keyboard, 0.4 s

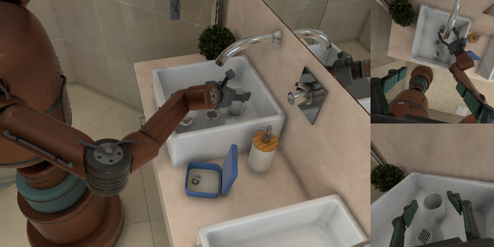R 184 740 852, 51 50 70, 81 0 -59, 90. L -47 408 836, 0 100 0, 24 0 -97, 138. Camera 1749, 0 73 68, 100 0 0

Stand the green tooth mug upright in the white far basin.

R> a16 r38 s25
